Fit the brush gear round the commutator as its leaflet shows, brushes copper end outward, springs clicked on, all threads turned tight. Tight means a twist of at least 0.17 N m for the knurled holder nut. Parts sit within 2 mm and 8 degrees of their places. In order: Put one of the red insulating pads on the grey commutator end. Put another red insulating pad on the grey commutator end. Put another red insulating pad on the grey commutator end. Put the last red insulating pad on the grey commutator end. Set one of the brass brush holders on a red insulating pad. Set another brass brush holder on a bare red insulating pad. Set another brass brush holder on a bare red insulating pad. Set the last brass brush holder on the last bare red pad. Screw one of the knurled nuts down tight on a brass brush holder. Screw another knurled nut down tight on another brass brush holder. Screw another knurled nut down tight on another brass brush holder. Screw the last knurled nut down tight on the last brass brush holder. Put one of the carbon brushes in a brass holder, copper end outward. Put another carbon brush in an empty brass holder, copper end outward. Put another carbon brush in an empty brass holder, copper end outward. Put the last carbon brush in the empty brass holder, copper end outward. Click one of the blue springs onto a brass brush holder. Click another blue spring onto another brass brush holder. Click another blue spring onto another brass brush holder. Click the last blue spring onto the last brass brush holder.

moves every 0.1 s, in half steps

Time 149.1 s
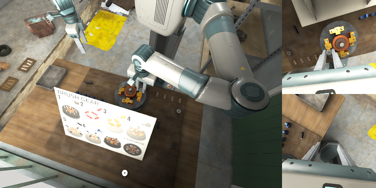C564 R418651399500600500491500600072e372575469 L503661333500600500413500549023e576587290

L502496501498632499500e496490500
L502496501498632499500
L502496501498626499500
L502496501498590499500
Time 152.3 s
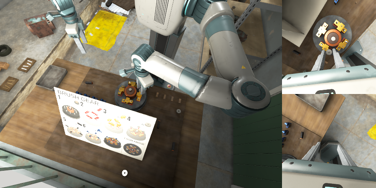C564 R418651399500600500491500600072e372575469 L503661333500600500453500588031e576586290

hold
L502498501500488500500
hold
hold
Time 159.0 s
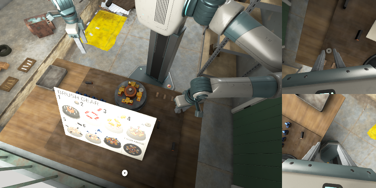C564 R419651398500600500491500600072e372575469 L558677309500600500402500478033e642591313

L501530503
L501526503
L501516503
L501508503
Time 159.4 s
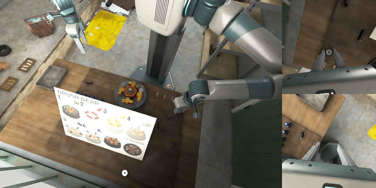C564 R419651398500600500491500600072e372575469 L558681309500600500402500478033e641593313

L501502503
hold
hold
L501498503498500499467
hold
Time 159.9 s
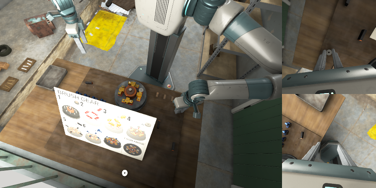C564 R419651398500600500491500600072e372575469 L558681309500600500402500478023e641593312

hold
hold
L499494502
L499478502500498500500e499488497
L494458504500492500500
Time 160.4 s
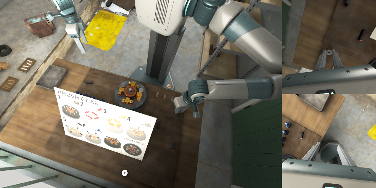C564 R419651398500600500491500600072e372575469 L558680310500600499402500478023e641593312

L469442509500462500500
L438438519500428500500
L413440522500402500500
L403444526502392501500e403486439
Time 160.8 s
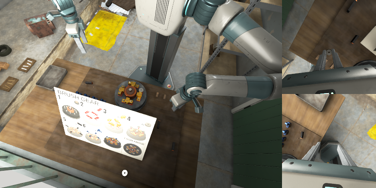C564 R419650399500600500491500600072e372575469 L550671311500600499415500448023e634591307

L400448527502388501500
L399448529500384500500
L399448529500382500500
L399448529499382502500
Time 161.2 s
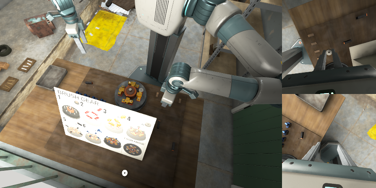C564 R419651398500600500491500600072e372575469 L535663315501600500457500410023e615588298

L399450529499382502500e383480461
L397454530499380502500e380476468
L395460529499378502500e377474474
L392472530500376500500
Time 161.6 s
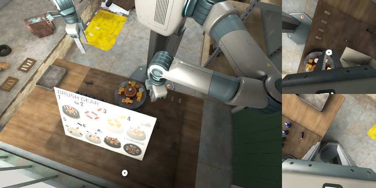C564 R419651399500600500491500600072e372576469 L516655320500600500533500405023e596585292

L390480529499372502500
L389488531499370502500
L387494532499366502500
L387496532499366502500e376496504
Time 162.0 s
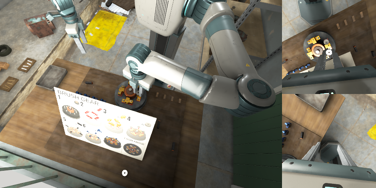C564 R418651399500600500491500600072e372576469 L497652325501600500588499453023e574583290

L387498532499368502500e374494512
L395502529499378502500e391496514
L410510525499394502500
L433518519499420502500
